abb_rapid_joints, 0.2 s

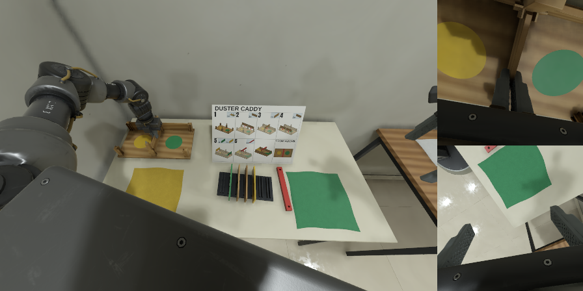R joints 140 43 -131 116 -72 29 -115, 462 -344 440, 0 0 -100, 100 -1 0, 110. L joints 80 50 -124 65 -49 11 -51, 516 537 64, 0 0 -100, 32 -95 0, 5. Torso joints 919. Head 20 55. Camera 119 25 755, 54 20 -82, 34 -94 0
T_ROB_R: MoveAbsJ [139.6,42.8,-131.2,115.5,-71.7,29.3,-115.2], vmax, fine, tool0;
T_ROB_R: g_MoveTo 110.0;
T_ROB_L: MoveAbsJ [80.3,49.9,-124.3,65.0,-49.0,10.5,-50.6], vmax, fine, tool0;
T_ROB_L: g_MoveTo 4.7;
Set_torso [919.4];
Set_head [20.0,54.9];

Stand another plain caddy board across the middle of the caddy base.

T_ROB_R: MoveAbsJ [139.5,42.8,-131.2,115.4,-71.7,29.3,-115.2], vmax, fine, tool0;
T_ROB_L: MoveAbsJ [79.8,49.8,-124.1,64.9,-48.4,10.2,-50.5], vmax, fine, tool0;
T_ROB_L: g_MoveTo 23.7;
